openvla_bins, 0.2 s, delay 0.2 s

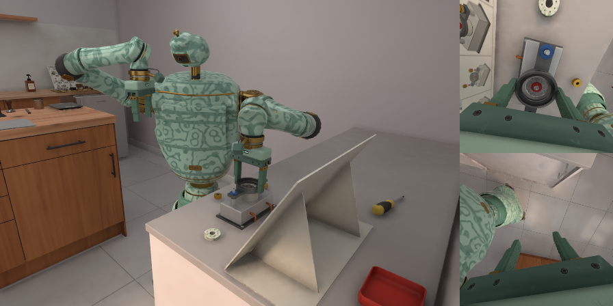R -301 -128 967, -3 94 33, -25 31 -91, 65. L 57 92 829, -4 94 33, -75 -24 62, 76. Base. Camera 447, 2 -95 -32

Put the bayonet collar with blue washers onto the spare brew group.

128 128 128 128 128 128 150 128 129 128 128 128 128 159 128 128 128
